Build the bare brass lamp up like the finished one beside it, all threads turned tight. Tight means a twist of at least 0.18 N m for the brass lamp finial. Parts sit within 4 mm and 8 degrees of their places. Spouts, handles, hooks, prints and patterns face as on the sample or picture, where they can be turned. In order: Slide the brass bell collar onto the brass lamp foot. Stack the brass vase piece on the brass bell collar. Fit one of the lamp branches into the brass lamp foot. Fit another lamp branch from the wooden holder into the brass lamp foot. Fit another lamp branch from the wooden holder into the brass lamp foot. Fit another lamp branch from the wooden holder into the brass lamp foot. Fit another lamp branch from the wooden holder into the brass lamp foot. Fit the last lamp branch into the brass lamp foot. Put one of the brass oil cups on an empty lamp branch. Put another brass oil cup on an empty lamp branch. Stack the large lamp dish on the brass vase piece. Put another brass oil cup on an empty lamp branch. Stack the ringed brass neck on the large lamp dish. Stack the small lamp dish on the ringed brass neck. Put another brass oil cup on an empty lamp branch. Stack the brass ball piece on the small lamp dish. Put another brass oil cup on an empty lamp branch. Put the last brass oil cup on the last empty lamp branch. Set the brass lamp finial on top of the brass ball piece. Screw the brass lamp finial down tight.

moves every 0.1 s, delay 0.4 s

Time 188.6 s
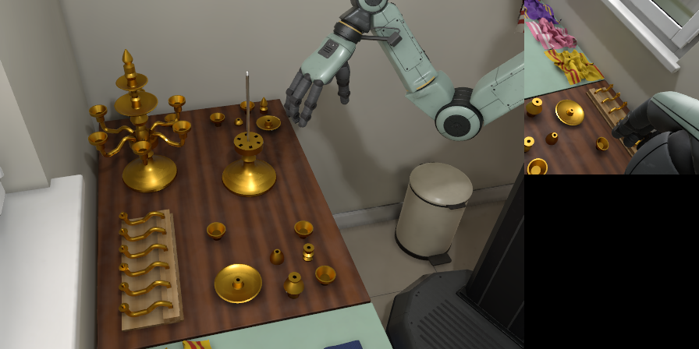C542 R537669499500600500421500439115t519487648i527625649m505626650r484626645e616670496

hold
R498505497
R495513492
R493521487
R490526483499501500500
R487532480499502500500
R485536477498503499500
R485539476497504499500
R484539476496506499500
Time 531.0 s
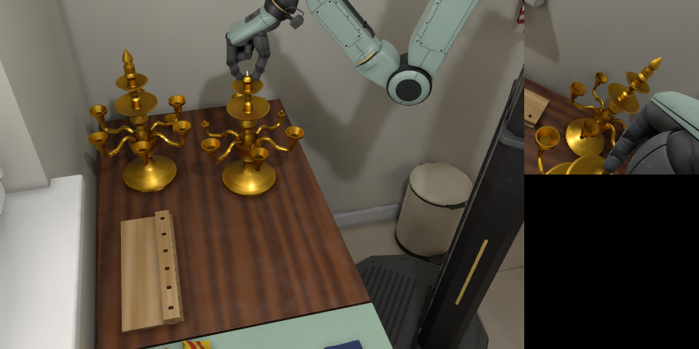C542 R492663527500600499400500502010t520535649i521575650m509554576r487551567e588658516

R500497500t499500500i500501500
R500495501t500499500i500501500
R498493508501498500500t500495500i499505500m500500501r500500501
R495493516503496499500t500493500i499508500m500500502r500498506
R489500524506494499500t500491500i499510500m500499508r500499506
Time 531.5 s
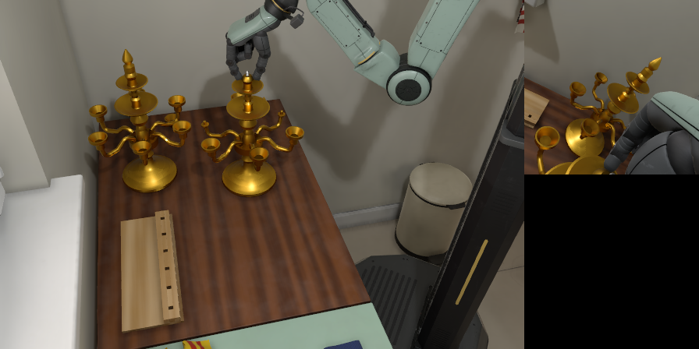C542 R492662527500600499400500502013t520533649i521577650m509554576r487551567e588658516

R482508530507491500500t500490500i500511500r500499506
R476514533508489500500t500489500i500511500m499500507r500499506
R471517533509489501500t500491500i500509500m499500506r500499505
R468520532510489502500m500499505r500499504
R467521531509489503500
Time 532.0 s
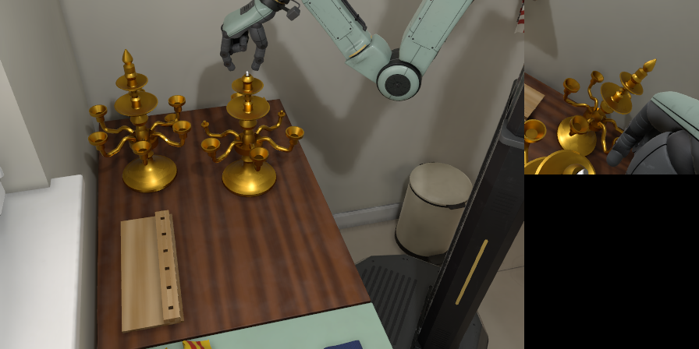C542 R487662537500600506400501492028t520523649i520588650m509553583r487550574e581656520

R466522529508490503500
R465522529508491504500m500500501
R464522528508491504500
R464522528507492504500
R464521528506493504500
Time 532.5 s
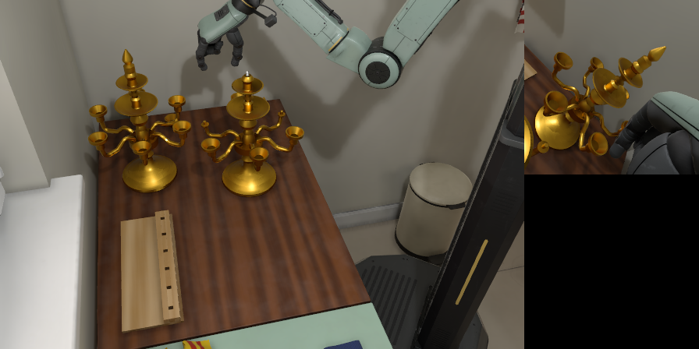C542 R469673555495597522404502471041t520515649i520597650m508552589r487549579e571652526

R464521527505493504500
R467519526504494504500
R470517524504496503500
R473515522503497503500
R477512519502498503500
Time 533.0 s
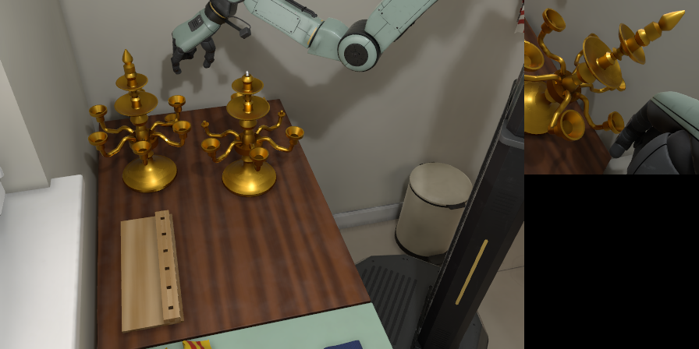C542 R448685571486594531410501457041t520514649i520597650m508552590r487549579e558644534

R480511517502498502500
R481510516
R483509515
R488506511
R494502504
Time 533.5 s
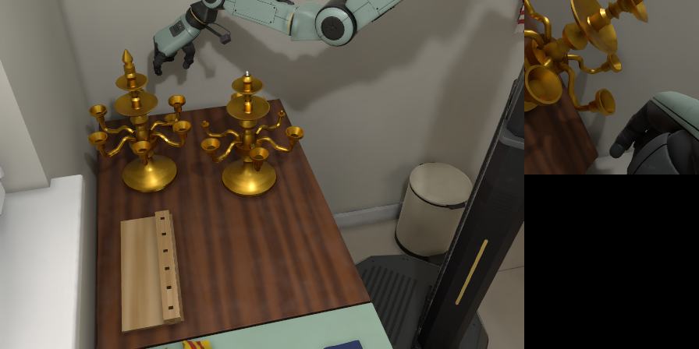C542 R434693583480592535413500452041t520514649i520597650m508552590r487549579e545632543

R499500500
hold
hold
R500501500
R499506500e500506500
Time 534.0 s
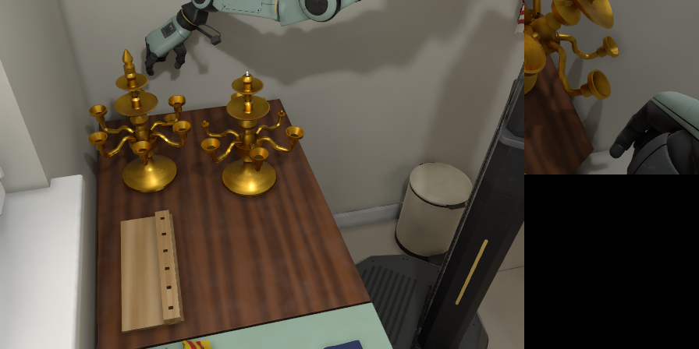C542 R428696588480592535413499451041t520514649i520597650m508552590r487549579e538622548

R500511500e500512500
R500516499e500517500
R500521500e499518500
R500525500e499518501
R500522500e499519501
